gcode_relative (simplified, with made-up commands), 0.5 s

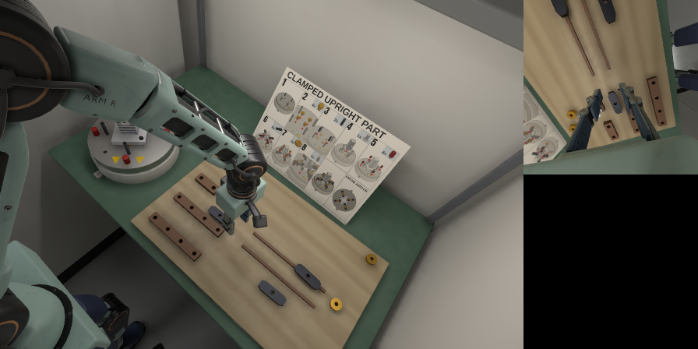R 459 -105 113, 1 0 -100, -100 9 -1, 41. Base. Camera 203 -291 821, 48 27 -83, 64 -76 12

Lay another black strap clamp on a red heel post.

G91 G1 X-41.5 Y-120.5 Z-18.8 A-0.1 B-0.1 C7.1 S40.8
